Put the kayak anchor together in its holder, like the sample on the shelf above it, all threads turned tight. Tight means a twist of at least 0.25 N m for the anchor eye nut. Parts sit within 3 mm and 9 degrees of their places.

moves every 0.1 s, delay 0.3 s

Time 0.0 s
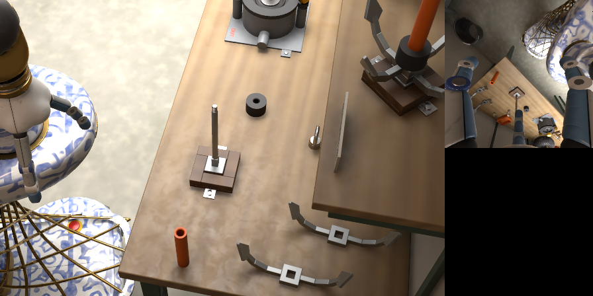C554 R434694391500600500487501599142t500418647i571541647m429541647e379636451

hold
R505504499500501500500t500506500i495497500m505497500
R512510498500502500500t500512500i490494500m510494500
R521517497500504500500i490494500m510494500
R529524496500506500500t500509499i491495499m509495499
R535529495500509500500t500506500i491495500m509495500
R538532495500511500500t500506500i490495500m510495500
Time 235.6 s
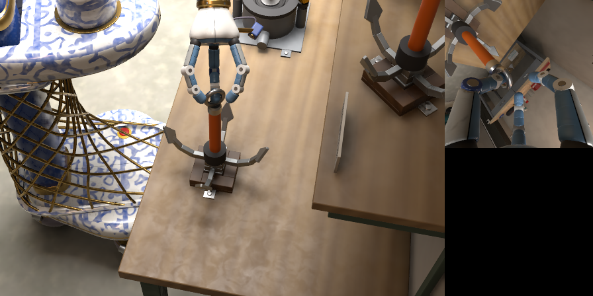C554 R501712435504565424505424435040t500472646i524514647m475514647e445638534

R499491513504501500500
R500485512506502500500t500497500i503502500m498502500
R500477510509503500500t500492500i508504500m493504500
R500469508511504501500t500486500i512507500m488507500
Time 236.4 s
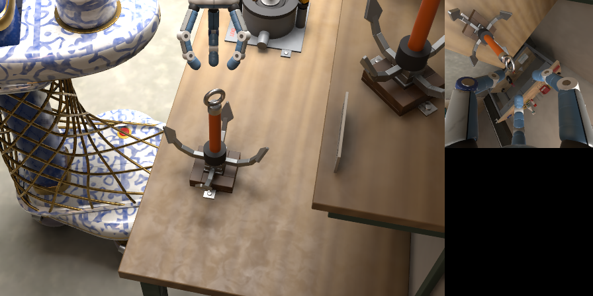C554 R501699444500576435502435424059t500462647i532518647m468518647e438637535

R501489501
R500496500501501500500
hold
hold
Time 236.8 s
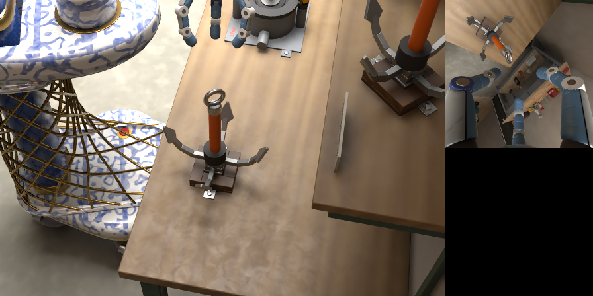C554 R501688446498583444499444417069t500457647i537521647m463521647e440637534

hold
hold
hold
hold
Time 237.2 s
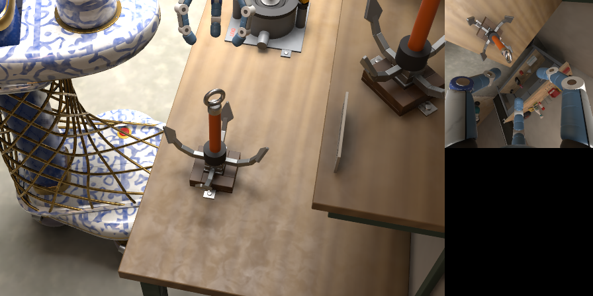C554 R501688446498583445498444417069t500457647i537521647m463521647e441637534

hold
hold
hold
hold
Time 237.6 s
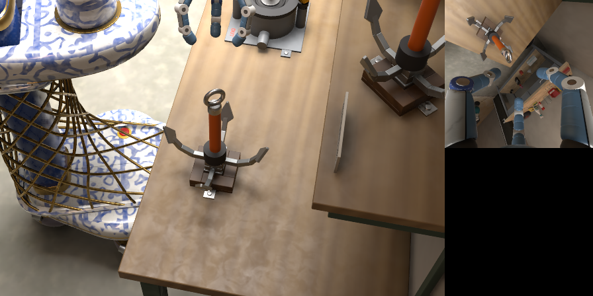C554 R501688446498583444498444417069t500457647i537521647m463521647e441637534

hold
hold
hold
hold
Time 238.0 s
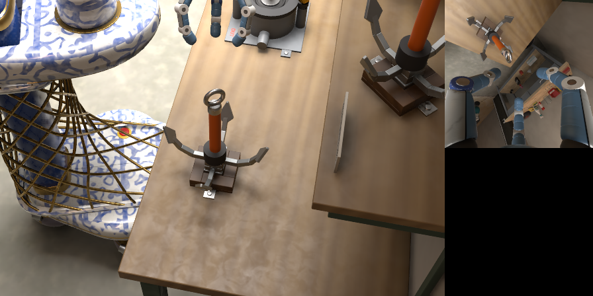C554 R501688446498583444498444417069t500457647i537521647m463521647e441637534

done
